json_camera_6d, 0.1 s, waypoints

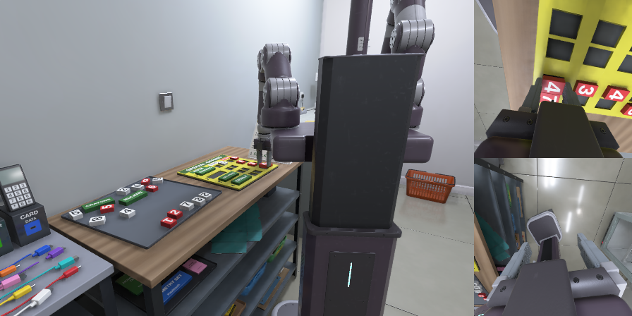R 586 -124 1100, 2 96 30, 95 7 -29, 94. L 136 25 1325, 2 96 29, -82 -15 55, 42. Base. Camera 457, -2 -96 -30
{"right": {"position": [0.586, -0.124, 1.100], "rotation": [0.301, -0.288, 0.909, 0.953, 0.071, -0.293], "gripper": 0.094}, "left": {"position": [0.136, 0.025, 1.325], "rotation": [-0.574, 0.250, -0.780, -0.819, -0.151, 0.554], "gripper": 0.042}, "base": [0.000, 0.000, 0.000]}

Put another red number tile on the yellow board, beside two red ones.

{"right": {"position": [0.586, -0.124, 1.100], "rotation": [0.301, -0.289, 0.909, 0.953, 0.070, -0.294], "gripper": 0.094}, "left": {"position": [0.136, 0.033, 1.328], "rotation": [-0.576, 0.249, -0.778, -0.817, -0.153, 0.556], "gripper": 0.031}, "base": [0.000, 0.000, -0.001]}
